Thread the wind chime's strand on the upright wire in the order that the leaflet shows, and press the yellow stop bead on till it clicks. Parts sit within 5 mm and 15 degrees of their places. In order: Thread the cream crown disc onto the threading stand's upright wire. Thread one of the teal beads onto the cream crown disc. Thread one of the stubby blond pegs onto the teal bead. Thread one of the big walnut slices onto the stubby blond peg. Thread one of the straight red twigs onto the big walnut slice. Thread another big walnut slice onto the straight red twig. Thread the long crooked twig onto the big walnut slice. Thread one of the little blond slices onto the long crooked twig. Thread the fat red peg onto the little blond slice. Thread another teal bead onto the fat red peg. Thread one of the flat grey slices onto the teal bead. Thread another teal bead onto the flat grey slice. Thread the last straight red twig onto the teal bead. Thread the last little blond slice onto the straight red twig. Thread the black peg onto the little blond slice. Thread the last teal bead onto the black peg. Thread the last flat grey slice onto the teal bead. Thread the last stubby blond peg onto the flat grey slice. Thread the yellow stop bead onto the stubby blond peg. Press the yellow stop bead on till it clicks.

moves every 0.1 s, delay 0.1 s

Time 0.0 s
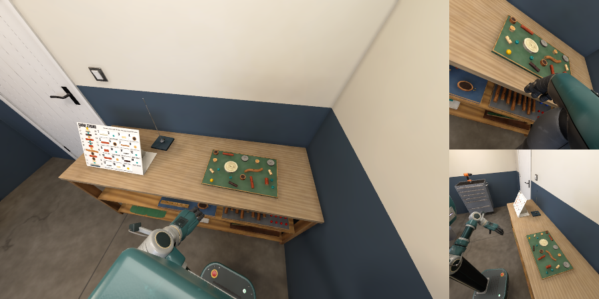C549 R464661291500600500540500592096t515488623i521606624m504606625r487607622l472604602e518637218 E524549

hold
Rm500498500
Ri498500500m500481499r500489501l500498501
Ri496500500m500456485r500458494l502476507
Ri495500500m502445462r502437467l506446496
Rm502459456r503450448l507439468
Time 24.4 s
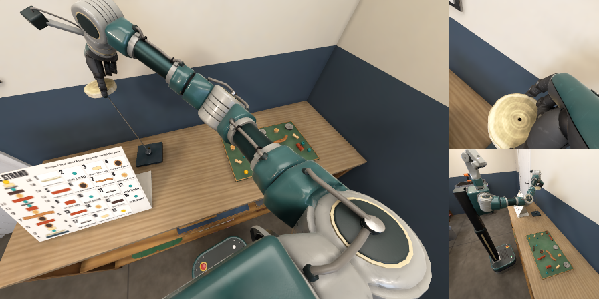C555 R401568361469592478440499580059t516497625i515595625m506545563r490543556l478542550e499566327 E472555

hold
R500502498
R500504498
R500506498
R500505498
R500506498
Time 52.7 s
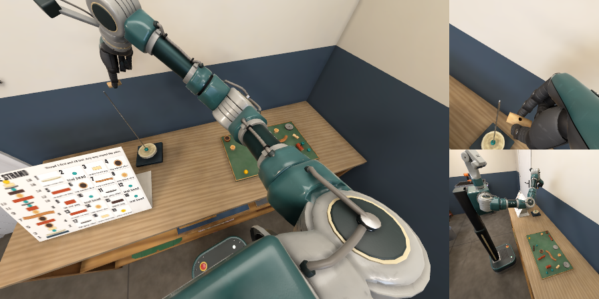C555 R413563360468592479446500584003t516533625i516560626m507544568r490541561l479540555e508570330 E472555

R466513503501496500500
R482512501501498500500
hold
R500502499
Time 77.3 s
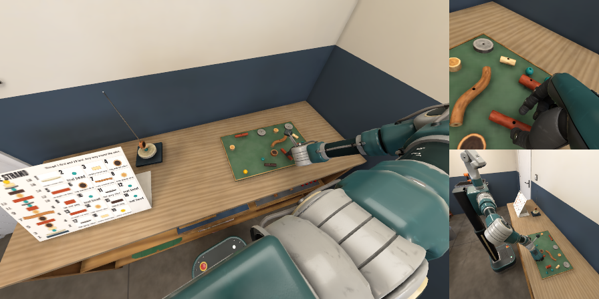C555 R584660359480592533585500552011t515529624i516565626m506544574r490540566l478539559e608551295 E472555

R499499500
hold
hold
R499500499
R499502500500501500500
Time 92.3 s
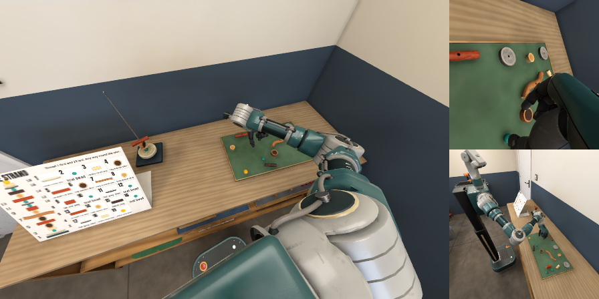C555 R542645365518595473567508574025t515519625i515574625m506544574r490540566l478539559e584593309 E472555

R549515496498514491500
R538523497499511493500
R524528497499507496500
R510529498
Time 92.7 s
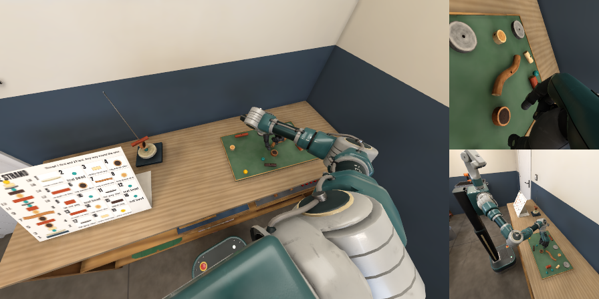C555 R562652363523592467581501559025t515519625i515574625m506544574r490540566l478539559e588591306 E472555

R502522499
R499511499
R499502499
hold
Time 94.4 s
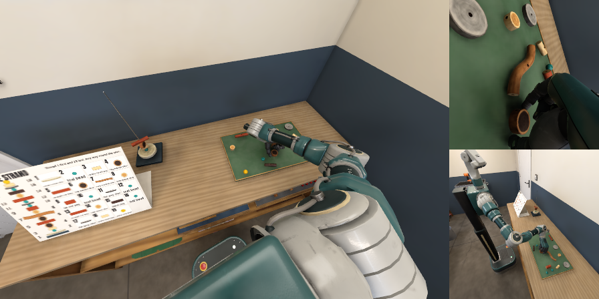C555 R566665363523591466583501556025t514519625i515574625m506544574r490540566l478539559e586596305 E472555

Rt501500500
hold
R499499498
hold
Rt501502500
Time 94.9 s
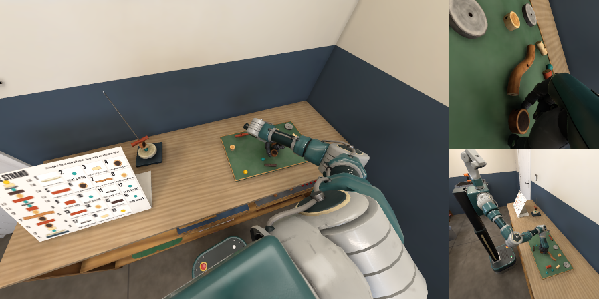C555 R566665363523591465583501556025t515519625i515574625m506544574r490540566l478539559e586596304 E472555

Rt500506500i500496501
Ri500496500
Rt500505500i500495500
Rt500505500i500493500
Rt500504499i500496499m500500499
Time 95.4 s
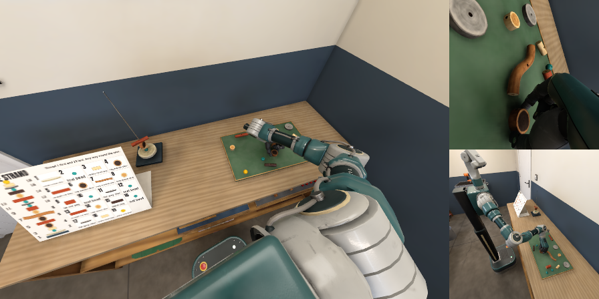C555 R566665363523591465583501556019t515524625i515571626m506544574r490540566l478539559e586596304 E472555

Rt501508498i501492498m500500497r500500498l501500498
Rt501506498i501494498r500500497
Rt501504499i501496499m500500497l501500497
Rm500500497r500500497
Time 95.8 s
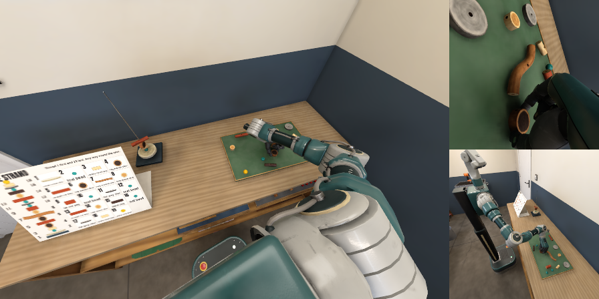C555 R566665363523591465583501556018t515524624i515570625m507544572r490540564l479540557e586596304 E472555

Rm500500497r500501498l500500498
R500498499l500501499
R499485499
R497468499
R489461499502497503500
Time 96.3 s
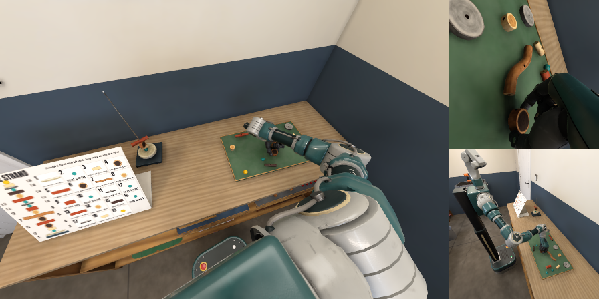C555 R566662363523591465583501556018t515524624i515571625m507544568r490541561l479540555e587596304 E472555

R480465498504494506500
R468468497505491509500
R459469497506488512500
R454469497507487514500
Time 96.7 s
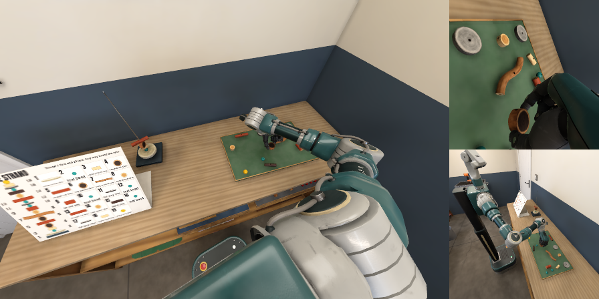C555 R556647363517595473576505564018t515524624i515571625m507544568r490541561l479540555e590591305 E472555

R454469498507487514500
R454469498507487514500t500505499r499501499e500494504
R453469498507486514500t500506499i500495499m500500499l500500499
R453469497507486514500t500505499
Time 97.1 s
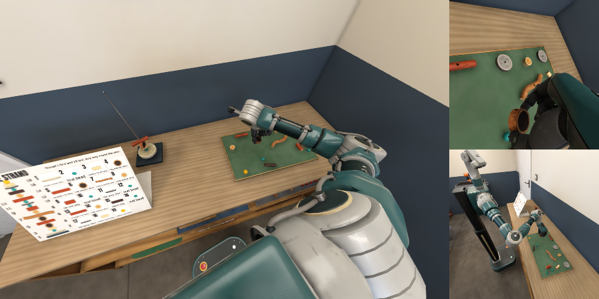C555 R537635363503599485561510578018t515524624i515571625m507544568r490541561l479541555e591589306 E472555

R453469497507487514500t500504499i500496499r500500499
R454469498507487514500
R454470498507486514500
R454470498508486514500
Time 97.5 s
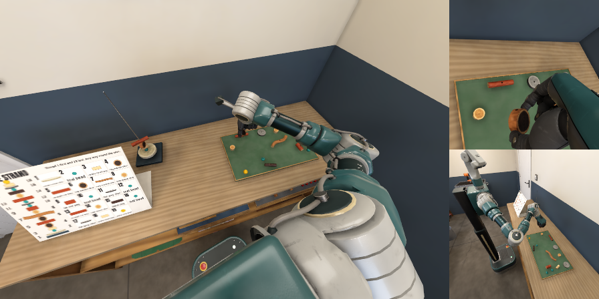C555 R517623363486599494543512590018t515524624i515571625m507544568r490541560l479541554e588589308 E472555

R454470498508487514500
R454470498507487514500
R454470498507487514500e486504508
R454470498507486514500
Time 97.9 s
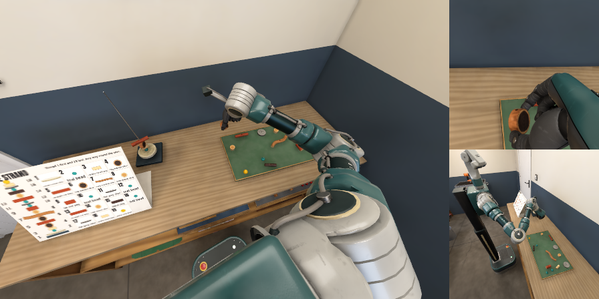C555 R498610362468595499523508597018t515524624i515571625m507544568r490541560l479540554e582592311 E472555

R454470498508486514500
R454470499508487514500t500505499i501496500
R454470499508487514500t500506499i501495500
R454471499507487514500t500507499i501494499m500500499
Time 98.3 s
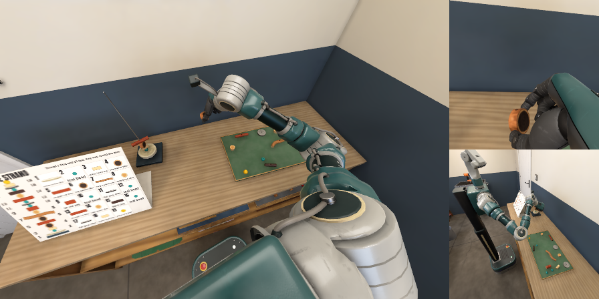C555 R479598362450587501503500600018t515525624i515571625m507544568r490541560l479540554e575595315 E472555

R454471498507486514500i501493499r500501499l500500499
R454471498507486515500m500500498r500501498
R454471499508487515500t501507499l500501498
R454471499508487514500
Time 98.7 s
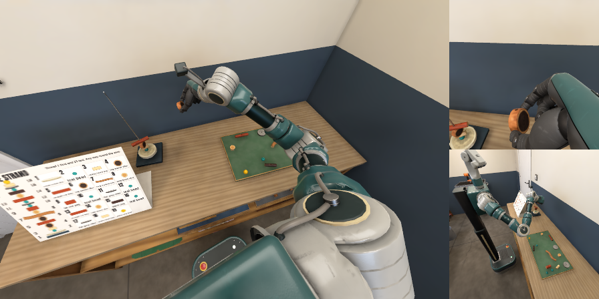C555 R460586362434575498484489598017t515525624i515571625m507544566r490542559l478541553e564598318 E472555

R453471499508487514500e472501509
R453471499507486514500
R453471499507487514500
R454471500507487514500
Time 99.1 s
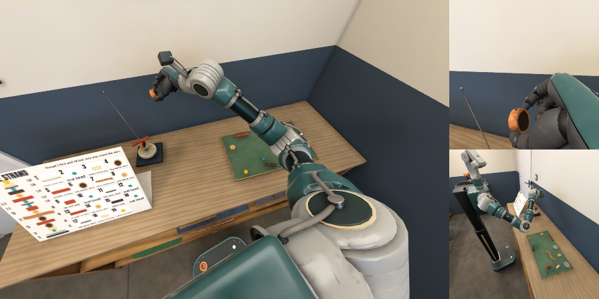C555 R440573362422562491469475592017t515525624i515571626m507544565r490542558l478541552e552598322 E472555

R454472499508487514500
R457478500507487514500
R460485500507488513500
R457495500506489513500
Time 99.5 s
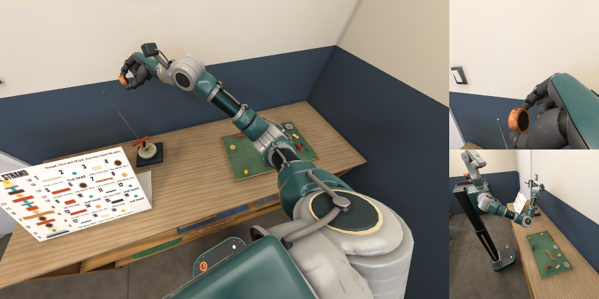C555 R422562362414548481459459582017t515525624i515571626m507544565r490542558l478541552e539597325 E472555

R451504499506489512500
R455511499505491510500
R468514500503495506500
R484511499
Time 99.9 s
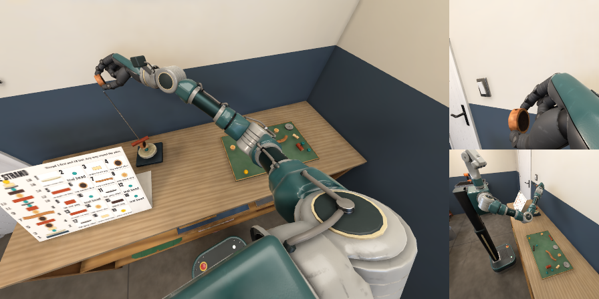C555 R404564362411537472455447572017t515525624i515571626m507544565r490542558l478541552e526596325 E472555

R495505498501500501500t501506499i500494499m500501499r500500499
Rt501504499i500496499m500501500r499500500l501499501
Rm500500501r500500501
Rm500499502r500500502l501499502
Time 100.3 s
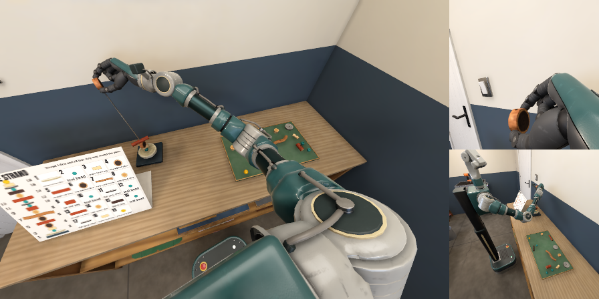C555 R402566362411536472456445571018t515525624i515571625m507545565r490542558l478541553e523597324 E472555

R499501498m500499502
R500503498
R500505498
R500505498
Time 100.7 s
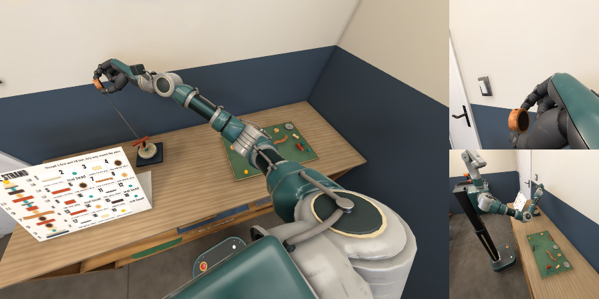C555 R402567362411536472456446571018t515525624i515571625m507544567r490542560l479540554e523597323 E472555

R499504498
R499504498
R500505498
R500506498
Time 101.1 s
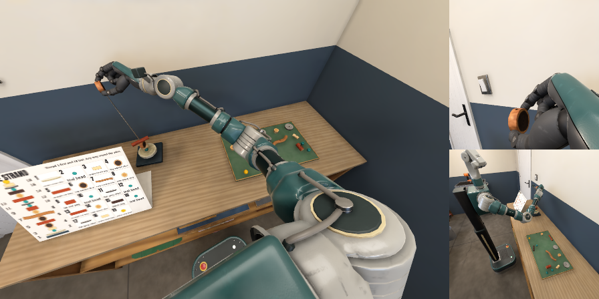C555 R402569362411536472456446571018t516525624i515571625m507544567r490542560l479540554e523598323 E472555

hold
hold
hold
hold
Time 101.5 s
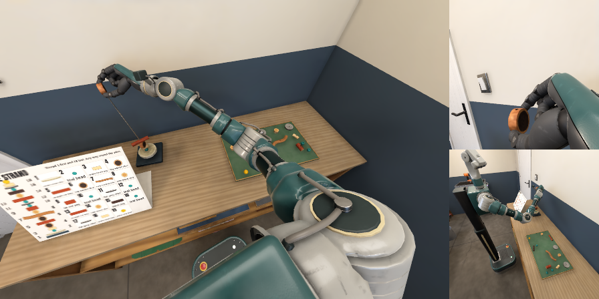C555 R402570362411536472456446571018t516525624i515571625m507544567r490542560l479540554e523599322 E472555

hold
Rt499504499m500500501r500499501l500500501
hold
hold
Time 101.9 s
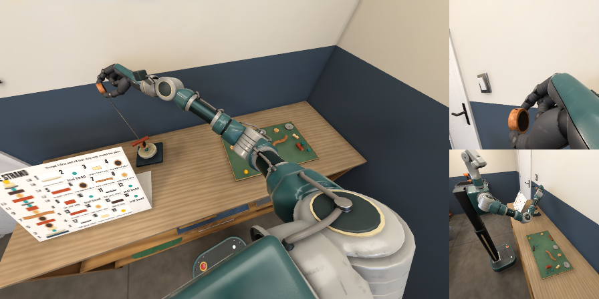C555 R402570362411536472456446571018t516524624i515571625m507544568r490541560l479540555e523599322 E472555

R499511498
R499525498
R499541498
R500549498
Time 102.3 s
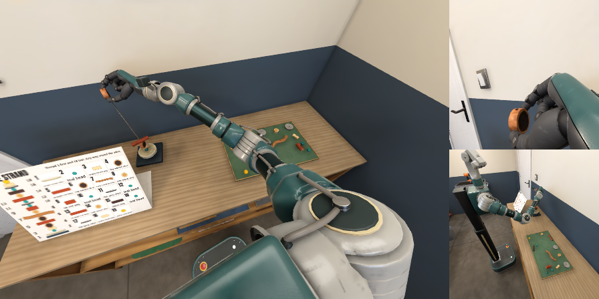C555 R402577362411536472456446571018t515524624i515571625m507544568r490541561l479540555e523601321 E472555

R500554498
R500555498
R499556498
R499556498500500500500
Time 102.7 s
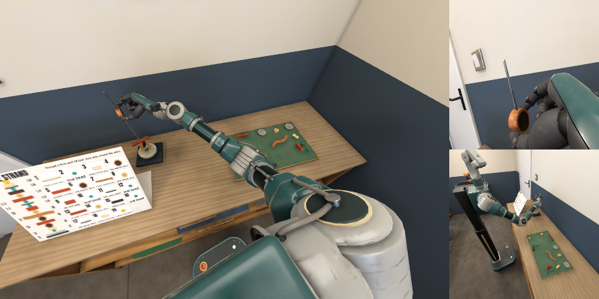C555 R402599362411536472456446571018t515524624i515571625m507544568r490541561l479540555e521611312 E472555

R499556499
R500554499
R500546499
R500537499
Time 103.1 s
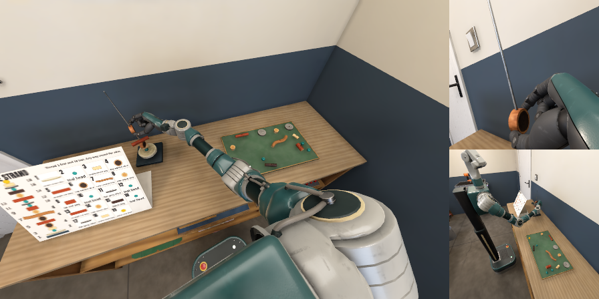C555 R402622363411535472456446572018t515524624i515571625m507544568r490541561l479540555e514618302 E472555

R500525498
R500516498t499503500i500497500
R499507499t500501500i500499500
R500503499t500499500i500501500
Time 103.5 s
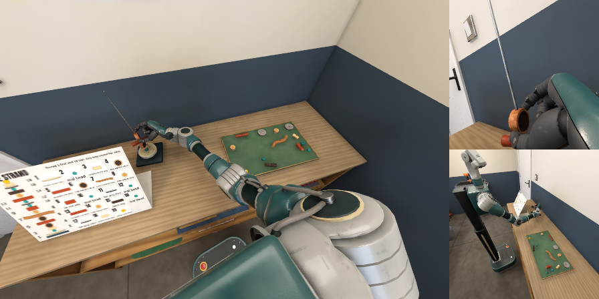C555 R402631363411535472456446572018t515524624i515571625m507544568r490541561l479540555e509619299 E472555

R500500499
R500500499t500498500i500502500
Rt500497500i500503500
hold
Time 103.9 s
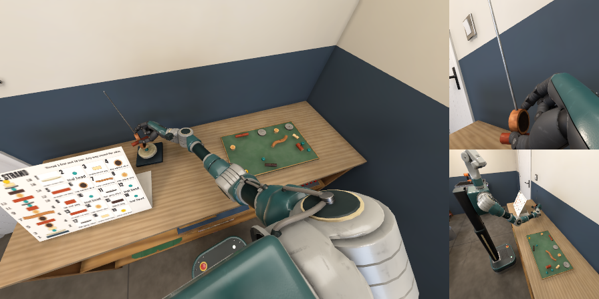C555 R402632363411535472456446572021t515522624i515573625m507544568r490541561l479540555e509618299 E472555

hold
hold
R516497504t500499500m500500502r500500502l500500501
R533494509t500498500m500500504r500499503l500499502e530506506
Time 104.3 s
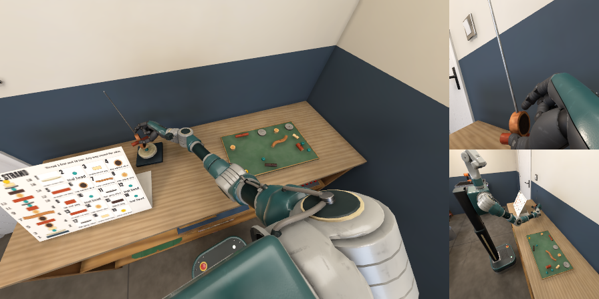C555 R402632363411535472456446572024t515520624i515575625m507544568r490541561l479540555e508618299 E472555

R548496510499501497500m500500505r500499503l501499503
R552499507499503495500t500503500i500497500m500500504r500499504l501499504
R555503504498504493500t500505500i500495500r500500503
R555503503498504492500i500495500
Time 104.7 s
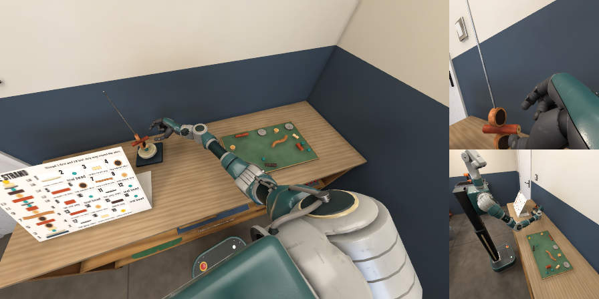C555 R421631367412540475456449573023t515520624i515573625m507544574r490540565l479539559e525622300 E472555

R556504503498504491500t500504500i500495500
R556505504498504491500t500504500i500495500e556493501
R556505504498504491500e554489501
R556504504498504492500l500500499e551487499
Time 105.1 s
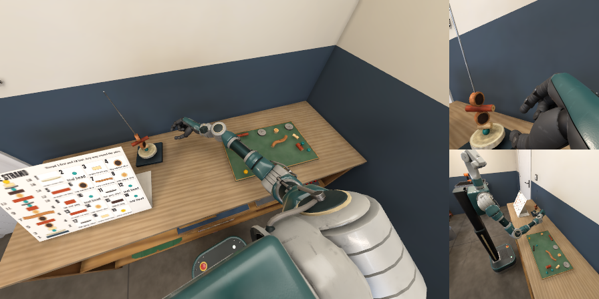C555 R444633369416550479454457578015t515526624i515567626m507543574r490540566l479539560e548622300 E472555

R556504504498504492500t501506499i501493499m500500498r500500497l500500498
R556504504498504491500t501500500i500498500m499500500r500500499l500500499
R556504504499504491500t500504499i500495499m500500499r500500499
R556505504499504491500t499498500i499503500m500500502r500500502l500500501
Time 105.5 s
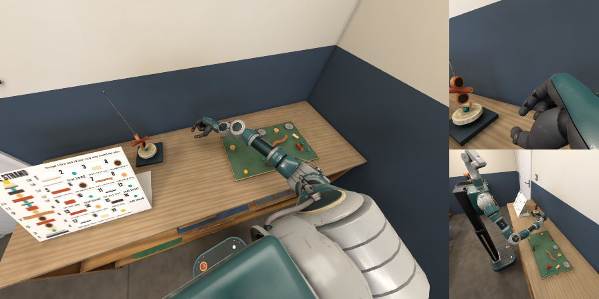C555 R468636371421559482455464582009t516529624i516563625m506543573r490540565l479539559e568616299 E472555

R556505503498504492500m500500501r500500501
R555504504498504491500t500498501
R555504504498504491500
R556504504498505491500e531474492
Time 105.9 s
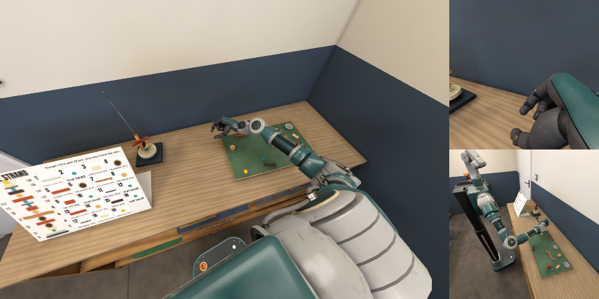C555 R491638374428568486456471585011t515528624i515565625m506543574r490540566l479539559e584608295 E472555

R556505504498505491500e529474491
R556504504498504491500e526475492
R555505504498504492500e522478491
R555505504498504491500
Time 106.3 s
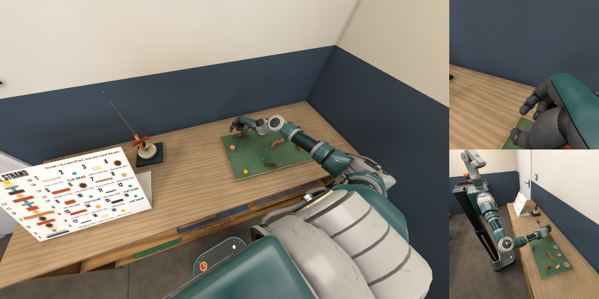C555 R514641376436576488459479589011t515528624i515565625m506543574r490540566l479539559e596598291 E472555

R556505504498504491500
R556505504498504491500
R556505504498505491500
R555504504499505491500
